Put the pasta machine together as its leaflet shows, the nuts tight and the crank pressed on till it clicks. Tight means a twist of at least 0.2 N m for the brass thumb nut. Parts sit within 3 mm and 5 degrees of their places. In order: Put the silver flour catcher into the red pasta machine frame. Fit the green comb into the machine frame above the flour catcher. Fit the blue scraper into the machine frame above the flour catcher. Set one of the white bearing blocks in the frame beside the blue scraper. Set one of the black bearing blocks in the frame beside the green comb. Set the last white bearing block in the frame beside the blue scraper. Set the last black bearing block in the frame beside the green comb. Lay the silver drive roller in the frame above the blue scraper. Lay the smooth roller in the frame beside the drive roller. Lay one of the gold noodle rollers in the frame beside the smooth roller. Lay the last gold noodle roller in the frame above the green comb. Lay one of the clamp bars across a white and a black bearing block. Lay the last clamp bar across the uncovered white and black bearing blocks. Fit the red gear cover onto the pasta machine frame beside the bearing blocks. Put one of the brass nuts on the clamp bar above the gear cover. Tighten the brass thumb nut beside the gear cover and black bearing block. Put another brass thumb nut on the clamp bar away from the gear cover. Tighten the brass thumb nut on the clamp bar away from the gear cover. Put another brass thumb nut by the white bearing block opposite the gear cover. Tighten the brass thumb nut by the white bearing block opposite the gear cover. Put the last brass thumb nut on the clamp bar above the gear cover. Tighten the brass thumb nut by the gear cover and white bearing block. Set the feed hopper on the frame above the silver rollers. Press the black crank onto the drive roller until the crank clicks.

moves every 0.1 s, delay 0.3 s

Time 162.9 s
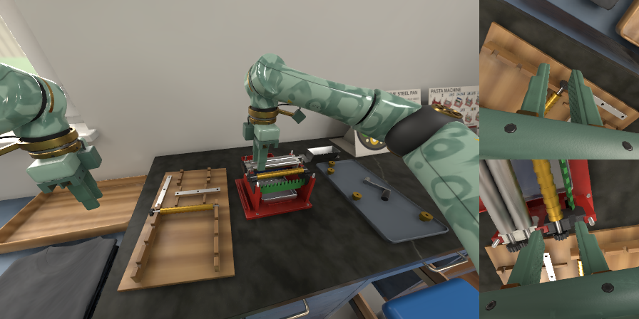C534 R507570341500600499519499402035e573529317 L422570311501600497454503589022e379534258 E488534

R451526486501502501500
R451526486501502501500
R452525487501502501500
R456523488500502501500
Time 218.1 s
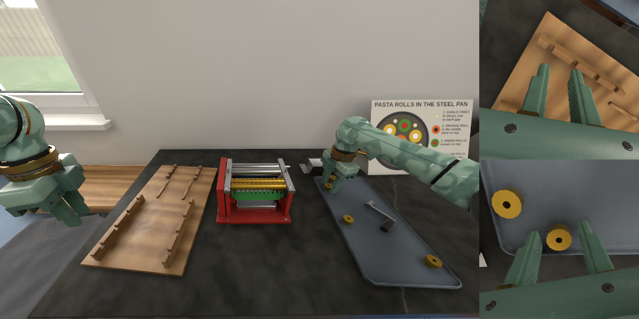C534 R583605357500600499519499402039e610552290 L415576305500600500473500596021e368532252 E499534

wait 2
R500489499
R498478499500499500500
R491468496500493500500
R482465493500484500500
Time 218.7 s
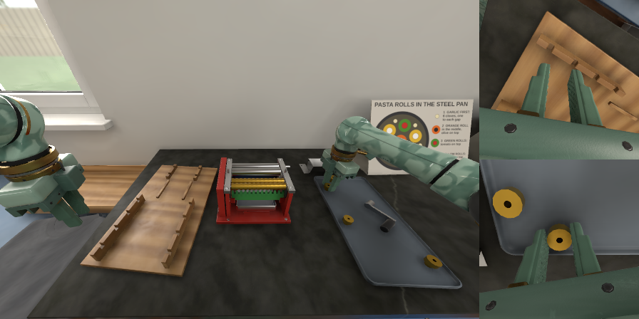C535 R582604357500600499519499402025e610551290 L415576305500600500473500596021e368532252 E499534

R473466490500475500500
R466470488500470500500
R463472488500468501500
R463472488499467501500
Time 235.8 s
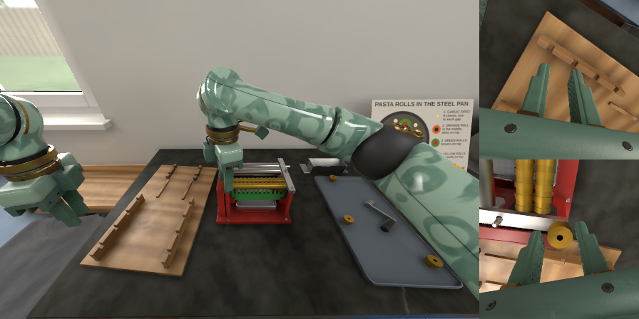C534 R493574328500600498555499416035e559539307 L415576305500600500473500596021e368532252 E499534

R500500500500443500500e500498500
R500500500501444500500e500499500
R500499499501443500500e500499500
R501499499500443500500e500500500
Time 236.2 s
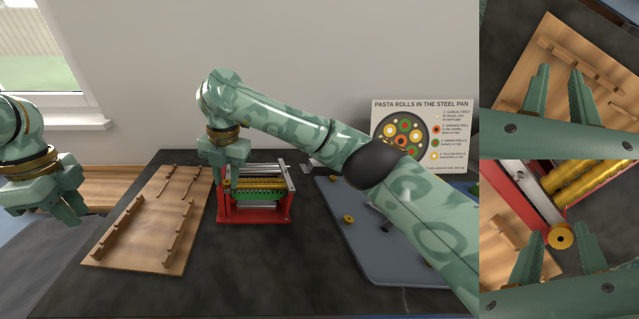C534 R493574328500600498599500484035e558541307 L415576305500600500473500596021e368532252 E499534

R500499499500443500500e500500500
R500499500500443501500e501500500
R500500499500445500500e500499500
R501500499500450500500e500501500
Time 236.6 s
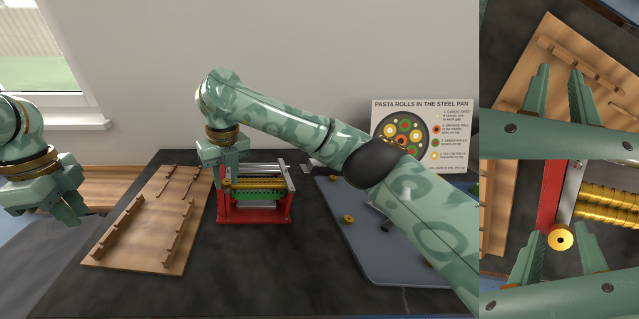C534 R493574328500600499578500562035e558541307 L415576305500600500473500596021e368532252 E499534

R500499500500462500479e502499499
R500499500500491500500
R500499500500523500500
R500500500500544500500
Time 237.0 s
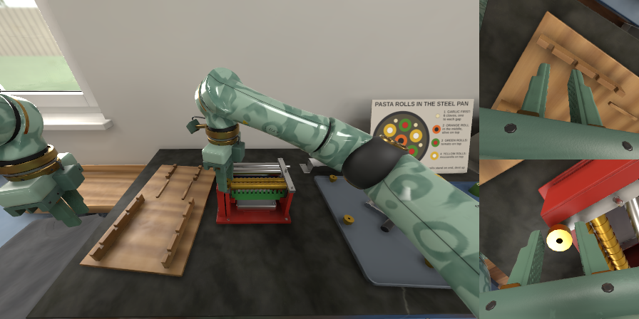C534 R493574328500600499510501600027e558541307 L415576305500600500473500596021e368532252 E499534

R500500500500553500500
R500500500500556500500
R500499499500558500500
R500499499500557500500
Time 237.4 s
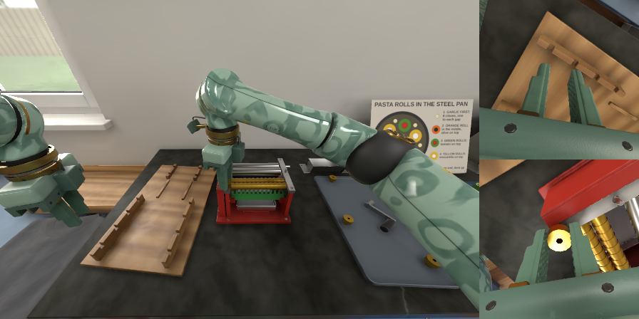C534 R493574328500600499557501582024e560534306 L415576305500600500473500596021e368532252 E499534

R500499499500557500500
R499499499500557500500
R499499499500556500500
R498499499500556500500
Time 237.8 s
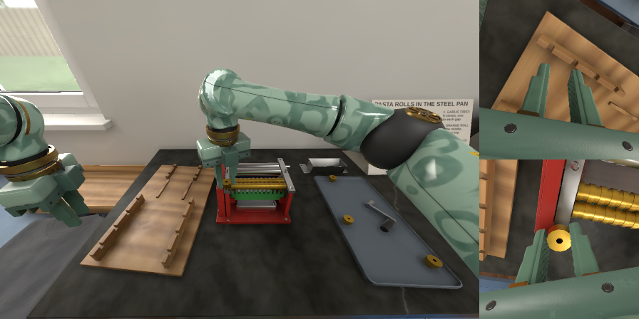C535 R493574328500600499597500523024e561525304 L415576305500600500473500596021e368532252 E499534

R498499499500557500500e496476491
R498499499500557500500
R497499499500556500500
R497499500500556500500
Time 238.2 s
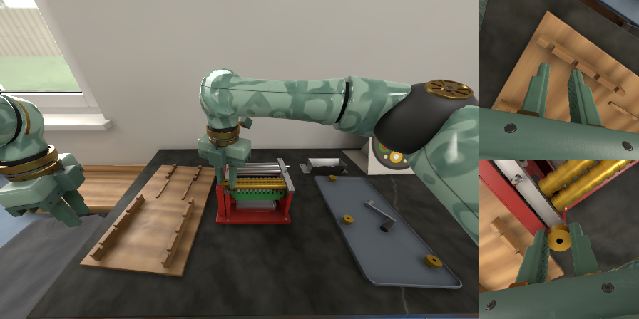C534 R494574328500600499583499444024e560516302 L415576305500600500473500596021e368532252 E499534

R497499500500556501500
R497499500500557501500e495490495
R497499501500557501500e499498499
R497499501500557501500e497499500
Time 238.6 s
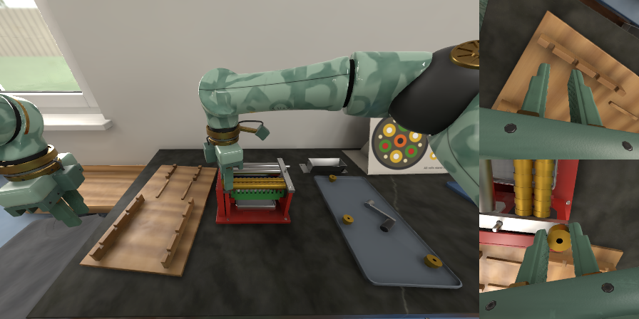C534 R494574328501600499515499401024e558508298 L415576305500600500473500596021e368532252 E499534

R497499502500557501500e499500500
R497499502500557501500e501502501
R497499502500557501500e500503502
R497499502500556500500e500501500
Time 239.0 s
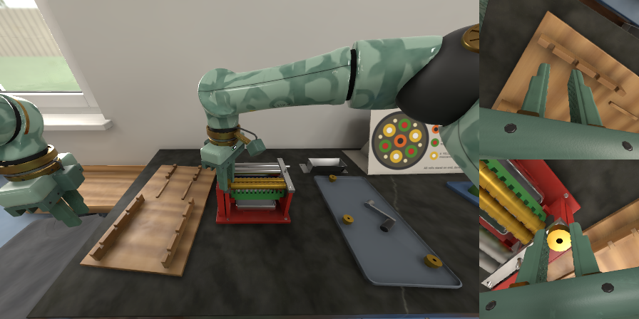C534 R494574328500600499429499429024e557506297 L415576305500600500473500596021e368532252 E499534

R498499503501556500500e499500500
R498499503501557500500e501501500
R498499503501556500500e500502501
R499499503501550500500
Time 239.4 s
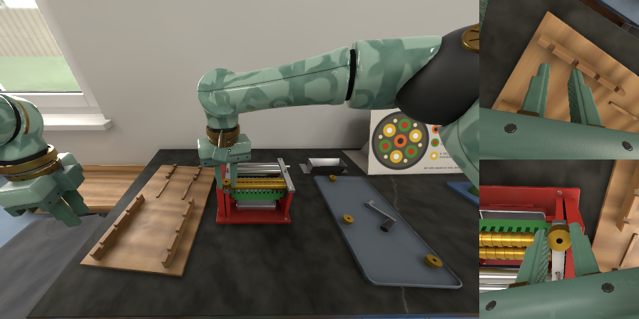C534 R494574328500600498400500494024e557507297 L415576305500600500473500596021e368532252 E499534

R499499503501541500500
R499499502501524500500
R499499502501509500500
hold
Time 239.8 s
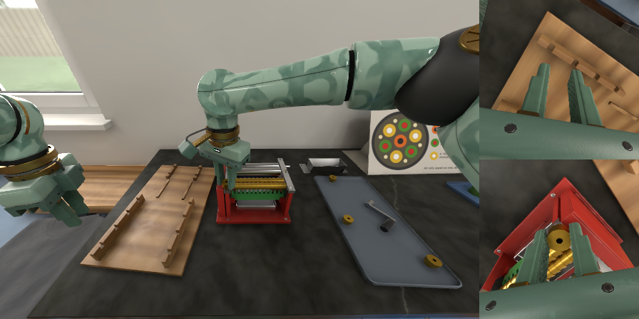C534 R493575328500600498424501564024e557505296 L415576305500600500473500596021e368532252 E499534

hold
R500500500500500500500
hold
hold
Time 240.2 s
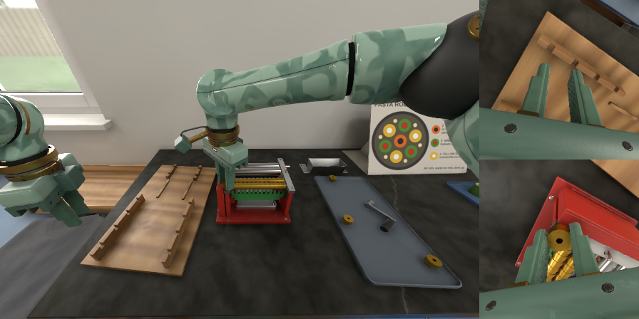C534 R493575328500600498434501575024e556504296 L415576305500600500473500596021e368532252 E499534

hold
R500500500500500500500
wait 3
R500500500500496500515
R500499501501482500511
R500499502501467500500
